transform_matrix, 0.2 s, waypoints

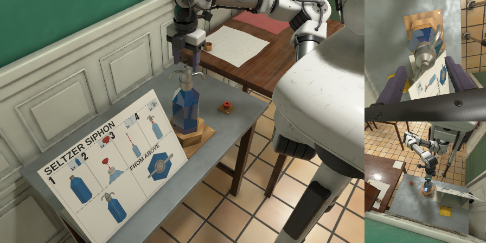R 641 7 1099, 0 -1 -100, -98 -20 0, 63. Base. Camera 72 531 1632, 52 -46 -72, -67 -74 -1
matrix: 0.197 -0.980 0.001 0.641 -0.980 -0.197 -0.013 0.007 0.013 0.002 -1.000 1.099; gripper: 0.063
base: 0.000 0.000 0.000

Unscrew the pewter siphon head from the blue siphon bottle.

matrix: -0.168 -0.986 -0.005 0.641 -0.986 0.168 -0.011 0.007 0.012 0.003 -1.000 1.084
